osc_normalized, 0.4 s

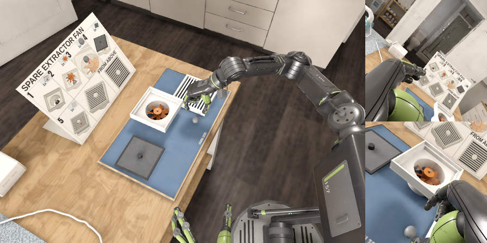R 493 -340 88, 2 19 -98, 99 -13 0, 30, tips 15 16 124, 15 78 126, 6 44 74, -10 41 66, -21 39 60. L 448 86 300, 23 -97 -12, -97 -22 -6, 96, tips 15 12 123, 21 -106 124, 4 -106 125, -13 -107 122, -28 -104 102. Camera 474 245 926, 6 -53 -85, -99 -11 0

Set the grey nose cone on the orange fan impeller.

[-0.010, 0.000, -0.155, -0.014, 0.004, -0.006, 0.38, 0.000, 0.000, 0.000, 0.000, 0.000, 0.000, 0.000, 0.000, 0.000, 0.000, 0.000, 0.000, 0.000, 0.000, 0.000, 0.003, -0.001, -0.001, 0.000, 0.000, 0.000, -1.00, 0.000, 0.000, 0.000, 0.000, 0.000, 0.000, 0.000, 0.000, 0.000, 0.000, 0.000, 0.000, 0.000, 0.000, 0.000]
